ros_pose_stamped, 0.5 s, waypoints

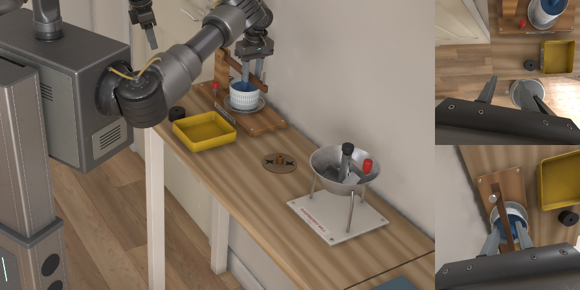R 681 -173 141, 3 6 -100, -91 42 0, 34. L 552 112 219, 17 -15 -97, -65 -76 0, 44. Base. Camera -936 -1132 1114, 70 46 -55, 57 -82 3
right_pose: {position: {x: 0.6806, y: -0.1729, z: 0.1408}, orientation: {x: -0.536, y: 0.843, z: 0.016, w: 0.027}}
right_gripper: {position: 0.0340}
left_pose: {position: {x: 0.5518, y: 0.1122, z: 0.2188}, orientation: {x: 0.931, y: -0.345, z: 0.107, w: 0.042}}
left_gripper: {position: 0.0440}
base: {forward: 0.0000, left: 0.0000, turn_left: 0.000}

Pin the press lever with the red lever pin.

right_pose: {position: {x: 0.6433, y: -0.1751, z: 0.2029}, orientation: {x: -0.537, y: 0.843, z: 0.016, w: 0.026}}
left_pose: {position: {x: 0.6292, y: 0.0249, z: 0.1697}, orientation: {x: 0.941, y: -0.294, z: 0.161, w: 0.051}}
base: {forward: -0.0002, left: 0.0000, turn_left: 0.000}
